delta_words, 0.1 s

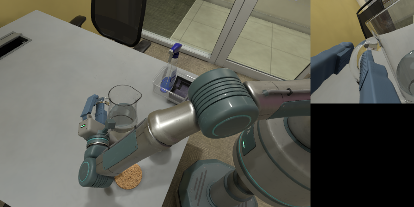R -123 554 424, -15 -1 99, 62 78 10, 17. Camera 726, 10 78 61, 99 -13 0

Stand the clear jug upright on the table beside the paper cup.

R right 1 down 4 away 1 tipnear 1 tipright 1 open 24
